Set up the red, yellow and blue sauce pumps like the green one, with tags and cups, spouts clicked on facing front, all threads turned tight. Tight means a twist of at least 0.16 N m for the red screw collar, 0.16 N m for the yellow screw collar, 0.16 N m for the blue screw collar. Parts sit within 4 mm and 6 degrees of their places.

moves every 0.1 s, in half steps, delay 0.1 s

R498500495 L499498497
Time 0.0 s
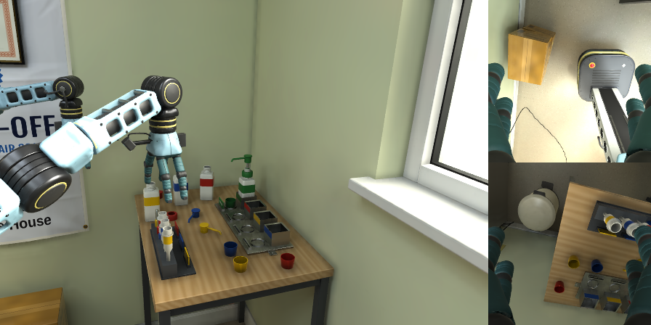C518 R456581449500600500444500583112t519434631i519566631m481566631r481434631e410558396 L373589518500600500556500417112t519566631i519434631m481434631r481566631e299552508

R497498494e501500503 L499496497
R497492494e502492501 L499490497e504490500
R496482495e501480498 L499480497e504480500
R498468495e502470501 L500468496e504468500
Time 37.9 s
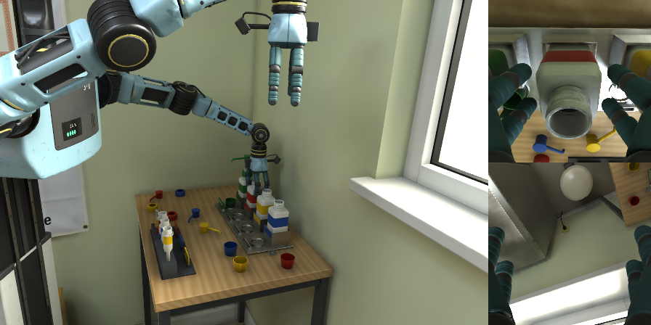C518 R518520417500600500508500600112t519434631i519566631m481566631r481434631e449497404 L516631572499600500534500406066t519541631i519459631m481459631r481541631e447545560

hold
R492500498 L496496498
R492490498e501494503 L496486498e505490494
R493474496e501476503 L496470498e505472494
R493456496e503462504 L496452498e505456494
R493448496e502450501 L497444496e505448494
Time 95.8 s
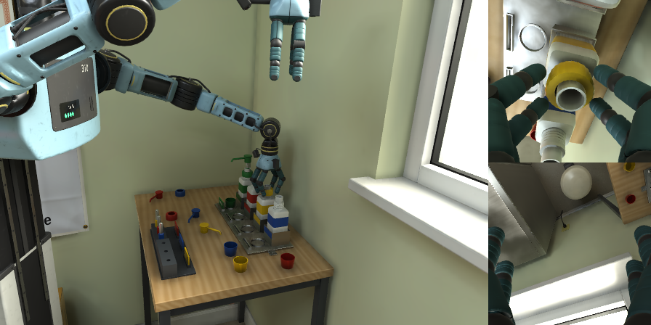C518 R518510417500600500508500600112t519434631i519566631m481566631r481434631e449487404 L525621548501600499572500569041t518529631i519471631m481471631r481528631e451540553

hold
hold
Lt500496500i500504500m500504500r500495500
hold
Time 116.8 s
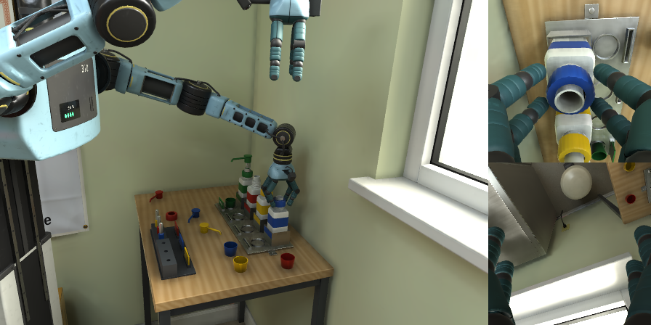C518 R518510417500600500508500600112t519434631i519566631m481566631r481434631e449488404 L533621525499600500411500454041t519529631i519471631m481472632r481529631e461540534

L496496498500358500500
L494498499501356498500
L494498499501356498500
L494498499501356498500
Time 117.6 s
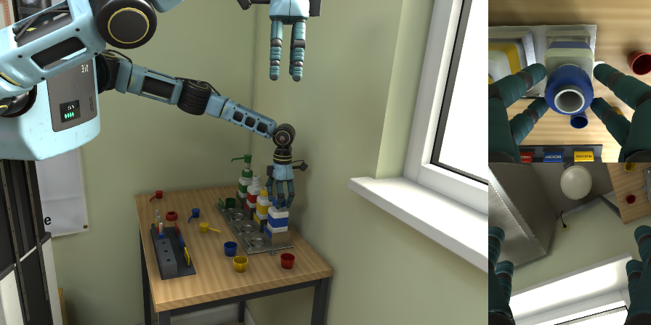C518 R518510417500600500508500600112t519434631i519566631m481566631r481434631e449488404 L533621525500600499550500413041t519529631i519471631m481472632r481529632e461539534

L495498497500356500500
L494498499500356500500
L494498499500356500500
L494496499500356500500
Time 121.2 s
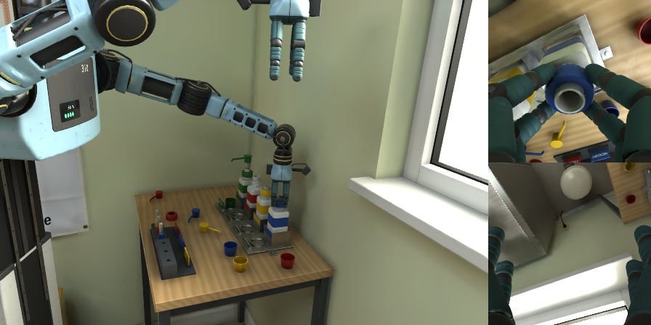C518 R518510417500600500508500600112t519434631i519566631m481566631r481434631e449487404 L533621525499600500469500405024t519520630i519480630m481482631r481519630e461540533

L495498497500644500500
L494498499500644500500
L494498499500644500500
L496498500500620500500
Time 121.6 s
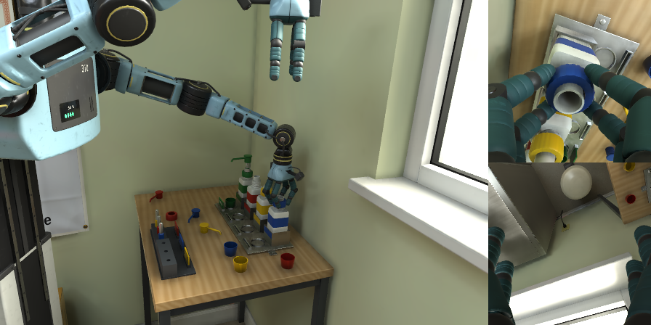C518 R518510417500600500508500600112t519434631i519566631m481566631r481434631e449487404 L533622525500600501410500457024t519520630i519480630m481482631r481519630e461540534

L496496498500576500500
hold
Lt499491497i500515495m500514495r500487495
Lt499493498i500512496m500511496r500490496
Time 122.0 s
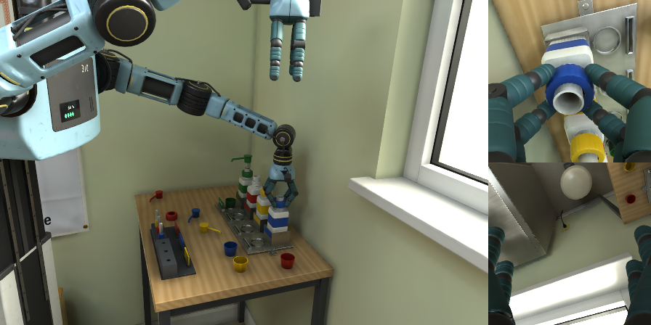C518 R518510417500600500508500600112t519434631i519566631m481566631r481434631e449487404 L533622525500600501401500489024t519520630i519480630m481482631r481519630e461540533

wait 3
L494496499
L492494498
hold
hold
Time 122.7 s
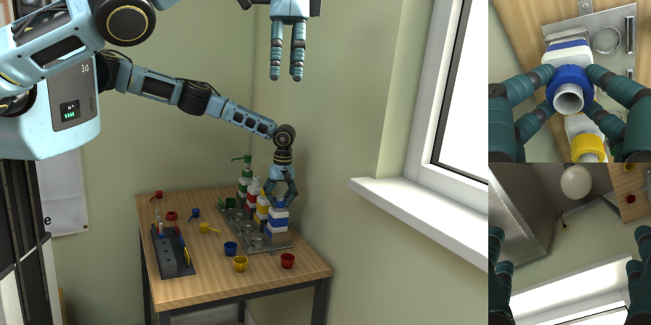C518 R518510417500600500508500600112t519434631i519566631m481566631r481434631e449487404 L533621525500600501401500489025t519521630i519480630m481482631r481519630e461540534

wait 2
Lt500496499i500506498m500506498r500494498
Lt500499500i500499500m500500499r500501500
Lt500502500i500498500m500498500r500502500
Lt500504500i500496500m500496500r500504500
Lt500507500i500494500m500492500r500507500
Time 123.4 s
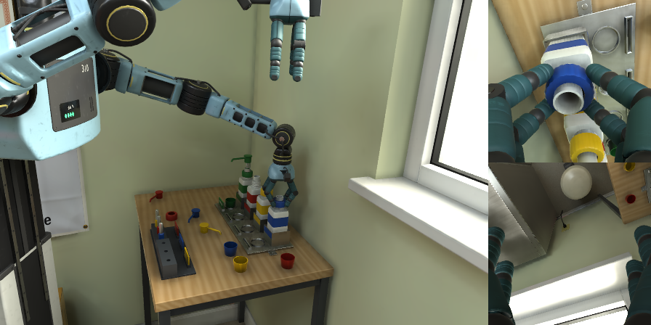C518 R518510417500600500508500600112t519434631i519566631m481566631r481434631e449487404 L533621525500600501401500489029t519523631i519477631m481479631r481521630e461540535

Lt500507500i500493500m500491500r500508500
Lt500504500i500496500r500505500
Lm500497500r500503500
L496498500500476500500r500501500
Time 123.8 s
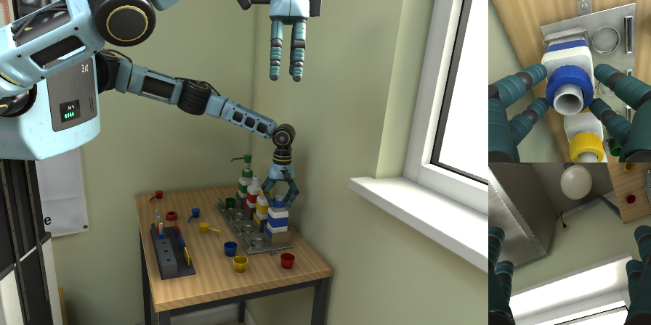C518 R518510417500600500508500600112t519434631i519566631m481566631r481434631e449487404 L533621525500600501401500489041t519529631i519472631m481471631r481528630e461540534

L496498500500434500500r500501500
L494498499500392500500r500500501
L495498497500368500500
L495496497501360498500
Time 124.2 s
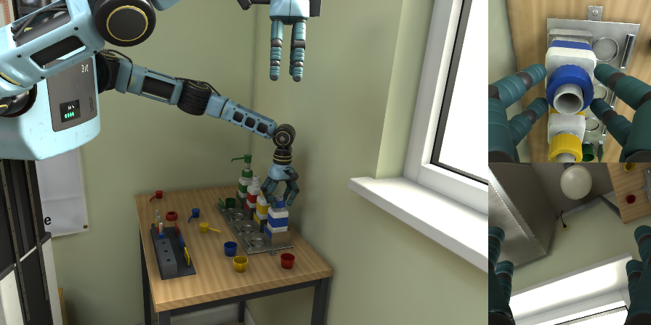C518 R518510417500600500508500600112t519434631i519566631m481566631r481434631e449487404 L533621525499600500417499444041t519529631i519472631m481471631r481528631e461540534

L495496497501358498500
L496496498501358498500
L496498500500358500500
L496498500500358500500
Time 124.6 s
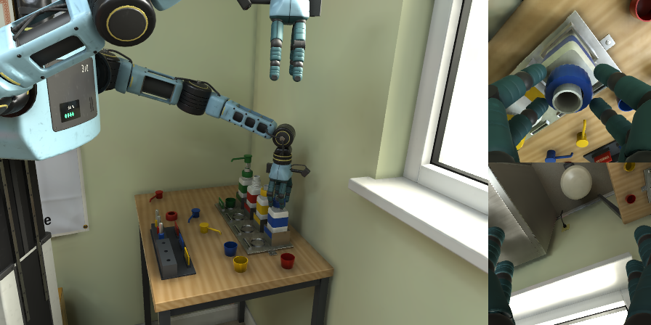C518 R518510417500600500508500600112t519434631i519566631m481566631r481434631e449487404 L533621525499600500482500402041t519529631i519472631m481471631r481528631e461540534

L495498497500358500500
L495496497501356498500
L495496497501356498500
L494496499501356498500
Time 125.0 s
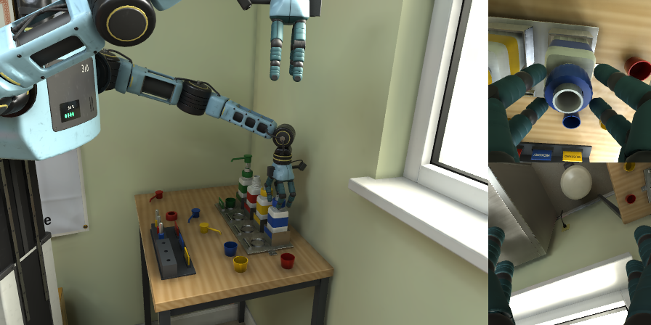C518 R518510417500600500508500600112t519434631i519566631m481566631r481434631e449487404 L533621525500600500559500419041t519529631i519472631m481471631r481528631e461540535

L494498499500358500500
L494498499500358500500
L495498497500358500500
L496498498500356500500e505494491
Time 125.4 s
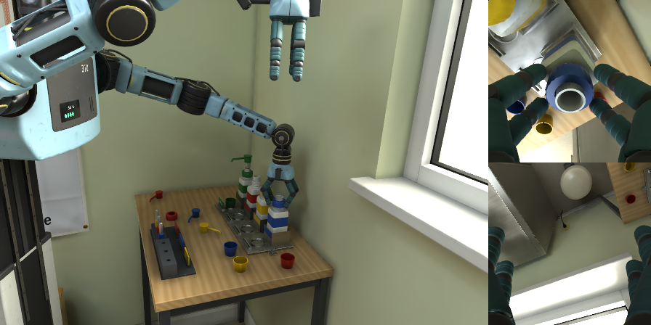C518 R518510417500600500508500600112t519434631i519566631m481566631r481434631e449487404 L533621525500600500599500487041t519529631i519472631m481471631r481528631e460540535

Re501502498 L496496498500356500500
L496496498500358500500
L496496498500358500500
L494498499500382500500
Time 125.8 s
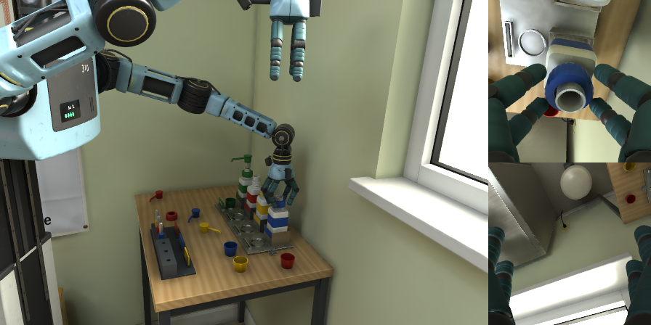C518 R518510417500600500508500600112t519434631i519566631m481566631r481434631e449487404 L533621525500600500578500562041t519529631i519472631m481471631r481528631e461539535

L494498499500424500500
hold
hold
Lt500496500i500504500m500504500r500495500
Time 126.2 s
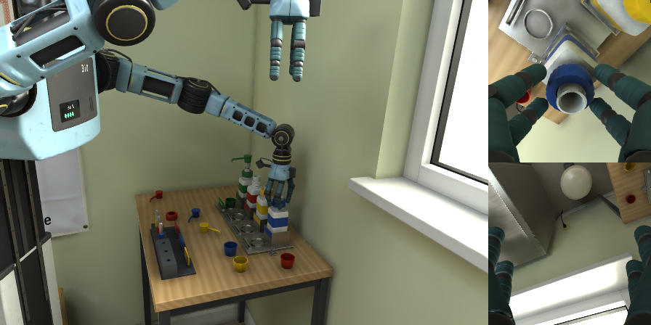C518 R518510417500600500508500600112t519434631i519566631m481566631r481434631e449487404 L533621525500600500553500584041t519529631i519472631m481471631r481528631e461539535

hold
Lt500496500i500504500m500504500r500495500
Lt500496500i500504500m500504500r500495500
Lt500496500i500504500m500504500
Lt500496500i500504500m500504500
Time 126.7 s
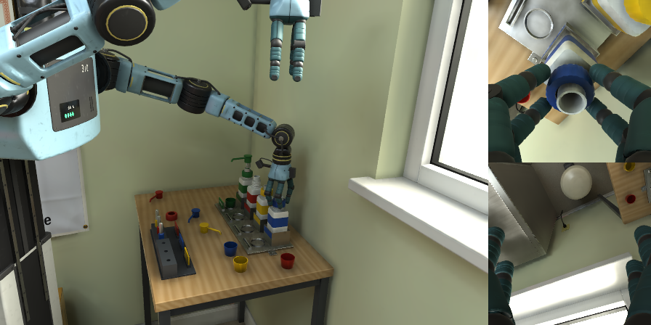C518 R518510417500600500508500600112t519434631i519566631m481566631r481434631e449487404 L533621525500600500554500584031t519524631i519477631m481476631r481522631e461539535

Lt500499500i500502500m500502500r500497499
Lt500495499i500509498m500508498r500490497
Lt500491497i500516495m500515495r500483494
Lt500489496i500519493m500518494r500481493
L495496497500522500500t500494498i500512496m500510497r500488496
L495496497500562500500r500488496
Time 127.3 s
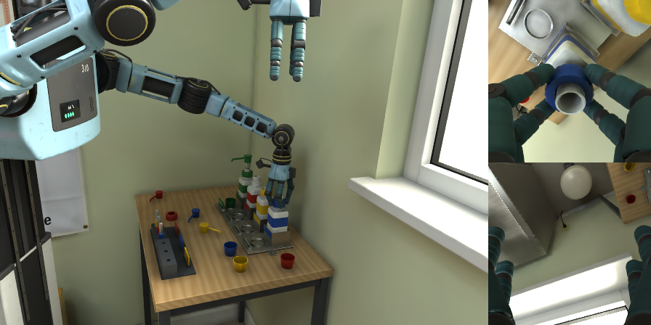C518 R518510417500600500508500600112t519434631i519566631m481566631r481434631e449487404 L533621525500600500554500584024t519520630i519479631m481480630r481519631e461539535

L495496497501602498500
L496496500501624498500
L496496500501632498500t499493498i500514495m500511496r500486495
L496496498500634500500t499492497i500516494m500513495r500484494
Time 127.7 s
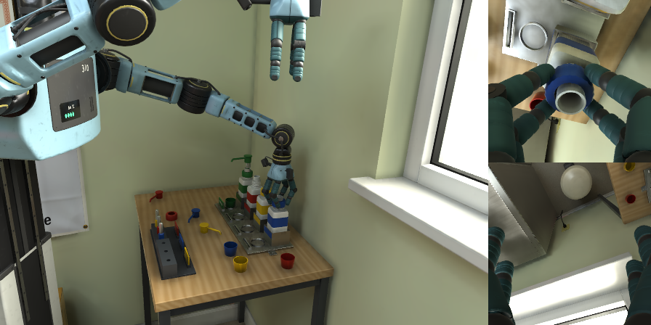C518 R518510417500600500508500600112t519434631i519566631m481566631r481434631e449487404 L533621525501600500589500545025t519520630i519479631m481480630r481520631e461539536

L495498497500636500500t499491497i500518493m500515494r500482493
L495498497500636500500
L496498498500636500500i500517494
L496498498500636500500
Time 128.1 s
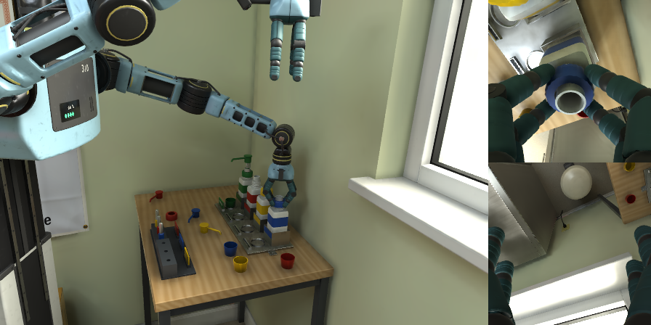C518 R518510417500600500508500600112t519434631i519566631m481566631r481434631e449487404 L533621525500600499596500471024t519520630i519480630m481480630r481519631e461539535

L496496498500636500500
L495496497501636498500
L495496497501636498500
L496498500500636500500
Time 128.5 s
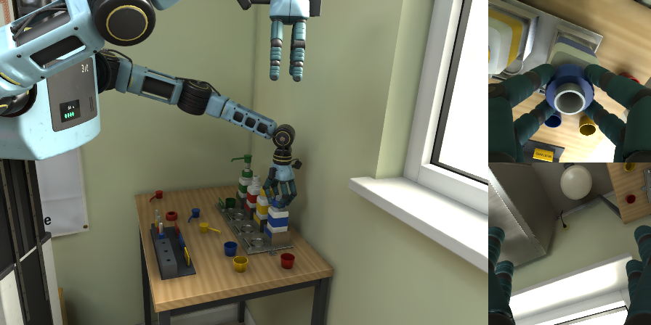C518 R518510417500600500508500600112t519434631i519566631m481566631r481434631e449487404 L533622525500600500548500412024t519520630i519480630m481480630r481519631e461540535

L496498500500636500500
L496498498500634500500
L495496497500634500500
L495496497500634500500
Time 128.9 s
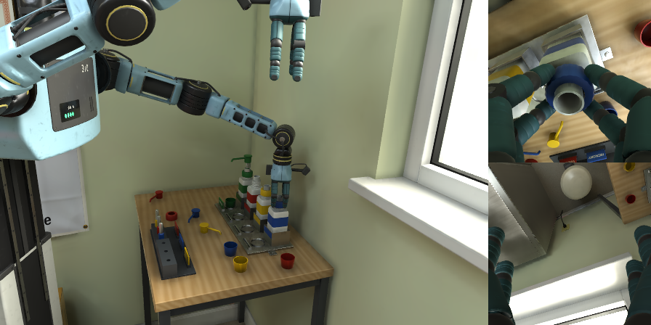C518 R518510417500600500508500600112t519434631i519566631m481566631r481434631e449487404 L533622525500600500474500403024t519520630i519480630m481480630r481519631e461540534

L495496497500612500500
L495496497500574500500t500492497i500516494m500512496r500484494
L495496497t500491497i500518493m500513495r500482493
hold
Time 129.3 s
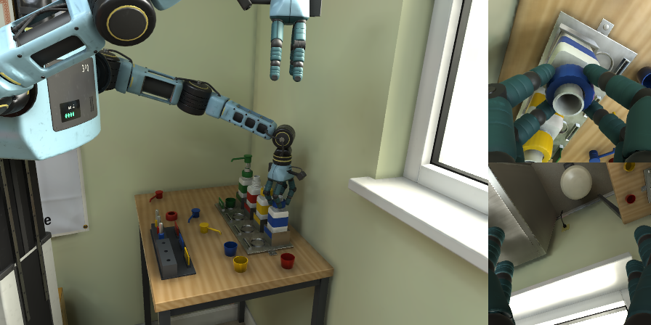C518 R518510417500600500508500600112t519434631i519566631m481566631r481434631e449487404 L533622525500600500426500433023t520519630i519480630m481481630r481519630e461540534

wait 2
Lt499494498i500513495m500509497r500487495
Lt500498500i500505499m500503499r500495499
Lt500501500i500499500m500499500r500501500
Lt500503500i500497500m500497500r500503500
Lt500505500i500495500m500495500r500505500
Lt499508501i500494500m500492501r500508500
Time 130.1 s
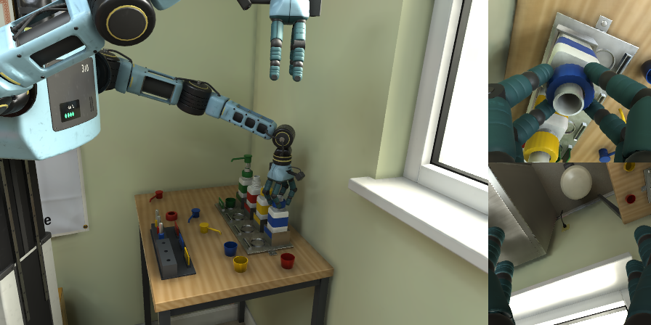C518 R518510417500600500508500600112t519434631i519566631m481566631r481434631e449487404 L533622525500600500424500435028t520521630i519477631m481479630r481522631e461540534

Lt498507501m500492501r500508500
Lm500495501r500505500
L496494500r500502500
L494478499
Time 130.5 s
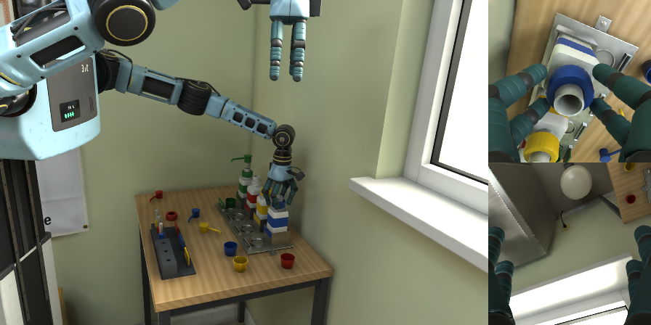C518 R518510417500600500508500600112t519434631i519566631m481566631r481434631e449487404 L533622525500600500424500435040t519528631i519472631m481472631r481529631e461540534

L491458500500494500500t500501500i500499500m500498500r500501500
L473434508500472500500
L447428519500442500500
L409456536500410500500
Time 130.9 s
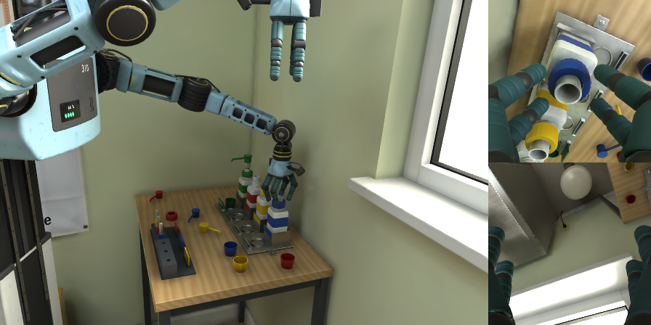C518 R518510417500600500508500600112t519434631i519566631m481566631r481434631e449487404 L531615525500600501429500430042t518529631i519471631m481471631r481529631e458535544

L377498549498388499500
L358534556498376499500
L349550559497372501500
L348556558499370502500e403492585
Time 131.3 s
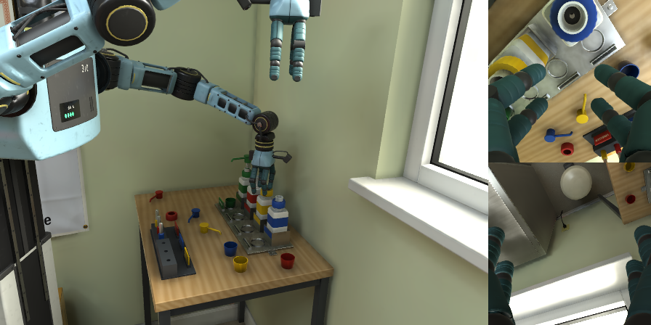C518 R518510417500600500508500600112t519434631i519566631m481566631r481434631e449487404 L513614533501600500482501402042t518529631i519471631m481470631r481530631e444532564

L349556556499370502500
L349556556499370502500
L349556556499370502500
L348556558499370502500
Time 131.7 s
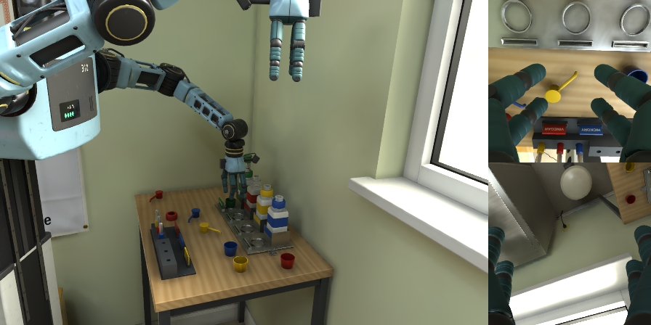C518 R518510417500600500508500600112t519434631i519566631m481566631r481434631e449487403 L489624543501600500552500415042t518529631i519471631m481470631r481530631e427530575

L349556559499370502500
L350556557499372502500
L352556558499372502500
L353554556500372500500
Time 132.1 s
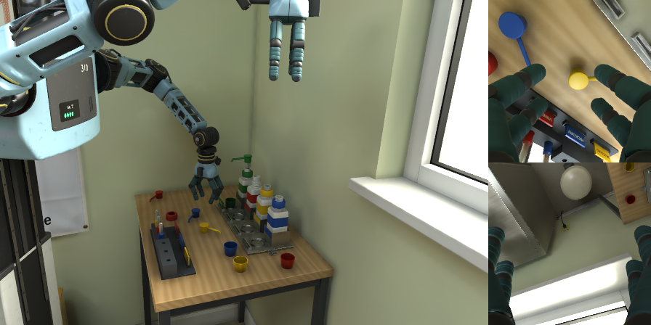C518 R518510417500600500508500600112t519434631i519566631m481566631r481434631e449487403 L464633553500600500596500471042t518529631i519471631m481470631r481530631e412527581

L355552557500374500500
L370546549500388500500
L393538541499408502500
L431524525499440502500
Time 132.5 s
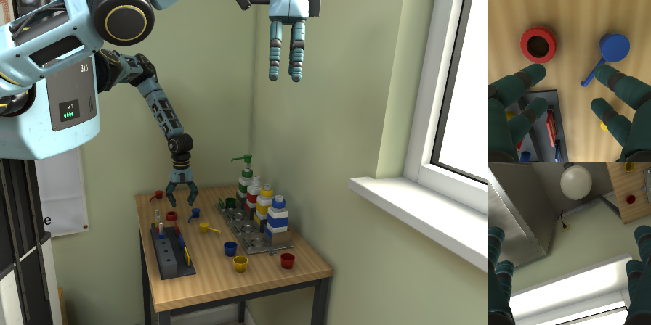C518 R518510417500600500508500600112t519434631i519566631m481566631r481434631e449487403 L442642562501600500592499538042t518529631i519471631m481470631r481530631e403523582

L464512513
L487502502502488501500
hold
hold
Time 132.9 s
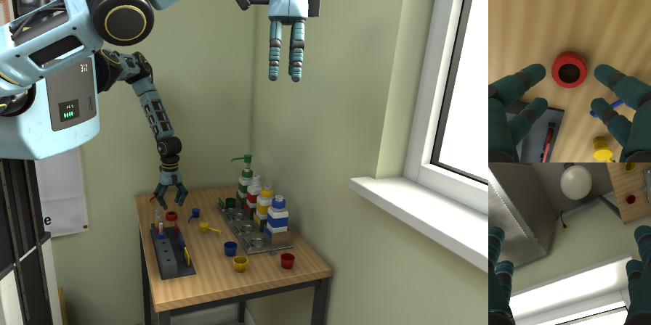C518 R518511417500600500508500600112t519434631i519566631m481566631r481434631e449487403 L436644564500600500583500556042t518529631i519471631m481470631r481530631e402523582

hold
hold
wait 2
L501502498
hold
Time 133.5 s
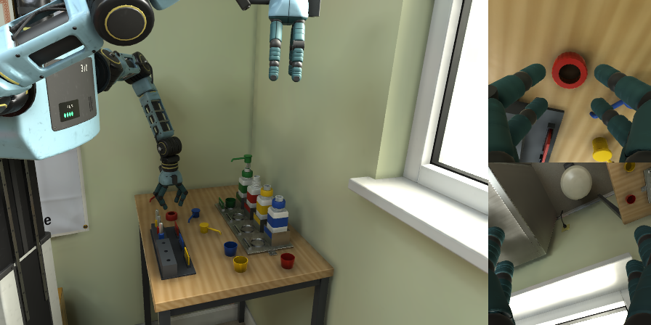C518 R518510417500600500508500600112t519434631i519566631m481566631r481434631e449487403 L436644564500600500583500556042t518529631i519471631m481470631r481530631e402523582

hold
hold
hold
L497522496
L496544495
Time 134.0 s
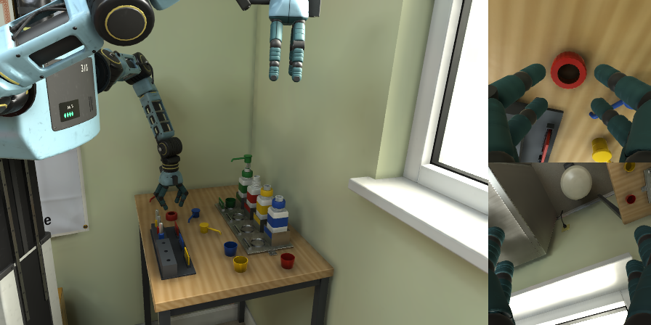C518 R518510417500600500508500600112t519434631i519566631m481566631r481434631e449487403 L436645564500600500583500556042t518529631i519471631m481470631r481530631e403524582

L496560495
L499558497t500496500i500504500m500505500r500495500
L499542497
L498524499t500496500i500504500
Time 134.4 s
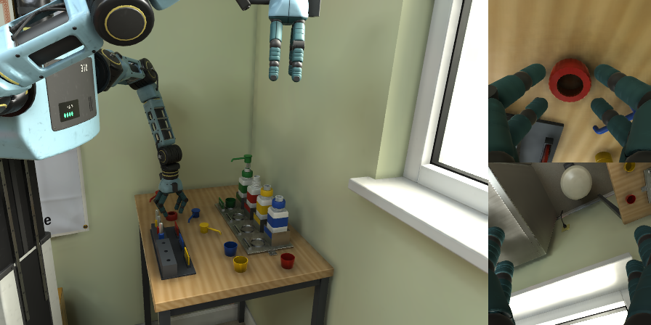C518 R518511417500600500508500600112t519434631i519566631m481566631r481434631e449487404 L436654564500600500583500556039t518528631i519472631m481472631r481528631e409530581

L496508498t500496500i500504500m500504500r500496500
Lt500496500i500504500m500504500r500496500
Lt500496500i500504500m500504500r500496500
Lt500499500i500502500m500502500r500498500
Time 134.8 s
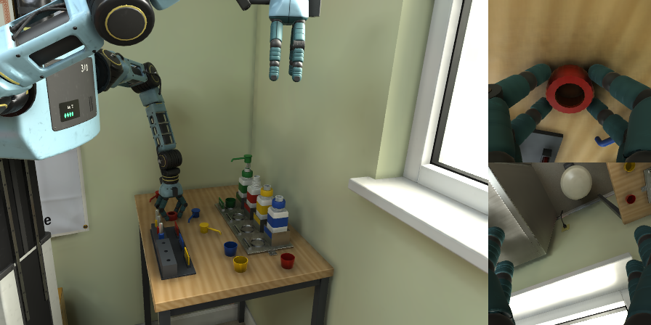C518 R518510417500600500508500600112t519434631i519566631m481566631r481434631e449487403 L436656564500600500583500556030t518523631i519477631m481477631r481523631e410531581

Lt500496499i500507498m500508498r500492498
Lt500494498i500510497m500511497r500490497
Lt500495499i500508498m500509498
Lt500494499i500508498m500510497r500490497
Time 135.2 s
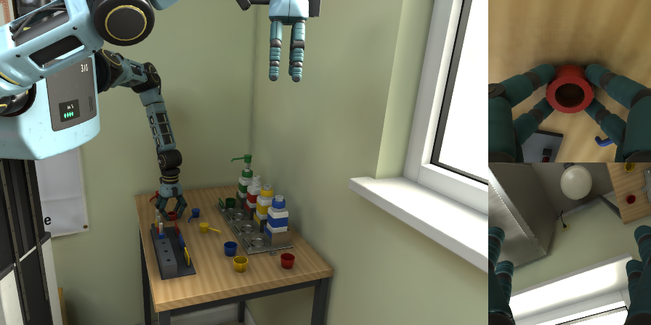C518 R518510417500600500508500600112t519434631i519566631m481566631r481434631e449487403 L436656564500600500583500556024t519521630i519480630m481479631r481521631e410531581

L498490499t500493498i500510497m500512496r500488496
L499478497500498500500
L507440499500486500500t500494498
L521406500500470500500
